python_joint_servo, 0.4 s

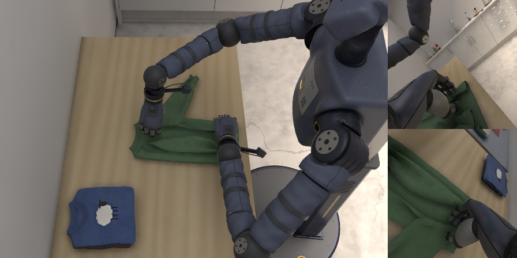R joints 56 17 -65 74 64 -79 -43, 552 -55 39, 4 -35 -94, 1 94 -35, 23, tips 15 28 124, 21 66 125, 4 66 126, -13 66 121, -28 68 109. L joints 40 39 -87 117 56 -23 -18, 307 -56 34, 5 -40 -91, -3 91 -40, 22, tips 15 -29 124, 21 -66 126, 4 -66 125, -13 -66 121, -27 -68 109. Torso joints 731. Base. Camera 407 780 1327, 1 -54 -84, -100 -9 4
right.servo_j([0.970, 0.303, -1.128, 1.291, 1.121, -1.370, -0.746])
right.gripper.move(0.023)
right.move_thumb(0.015, 0.028, 0.124)
right.move_index(0.021, 0.066, 0.125)
right.move_middle(0.004, 0.066, 0.126)
right.move_ring(-0.013, 0.066, 0.121)
right.move_little(-0.028, 0.068, 0.109)
left.servo_j([0.697, 0.681, -1.519, 2.043, 0.971, -0.393, -0.307])
left.gripper.move(0.022)
left.move_thumb(0.015, -0.029, 0.124)
left.move_index(0.021, -0.066, 0.126)
left.move_middle(0.004, -0.066, 0.125)
left.move_ring(-0.013, -0.066, 0.121)
left.move_little(-0.027, -0.068, 0.109)
torso.move(0.731)
base.move(0.000, 0.000, 0.000)

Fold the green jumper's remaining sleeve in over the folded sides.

right.servo_j([0.972, 0.309, -1.110, 1.309, 1.142, -1.376, -0.744])
right.move_index(0.021, 0.066, 0.126)
left.servo_j([0.706, 0.692, -1.497, 2.082, 0.947, -0.477, -0.257])
